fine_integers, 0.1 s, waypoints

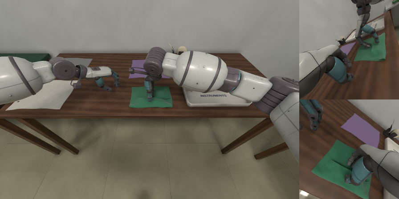R 692 1 832, -30 0 -95, 95 1 -30, 37, tips 21 29 153, 30 87 154, 6 87 155. L 735 218 868, 17 -20 -97, -62 74 -26, 26, tips 21 -35 153, 30 -81 155, 6 -81 155. Base. Head 0 49. Camera 233 0 1322, 66 0 -75, 0 -100 0
69201,98,83178,-20438,-20603,3144,3705,2090,2933,15303,2995,8669,15435,601,8686,15451,73519,21768,86798,-10397,28439,-3767,2575,2141,-3505,15347,2993,-8111,15451,590,-8128,15456,0,0,0,25,8490

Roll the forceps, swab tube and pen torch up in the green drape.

68323,-49,83803,-20855,-21007,2434,4349,2132,2540,15304,2996,9061,15435,599,9086,15451,73495,21741,86836,-10434,28457,-3721,2552,2160,-3517,15348,2985,-8091,15440,597,-8048,15450,79,15,2,37,8479
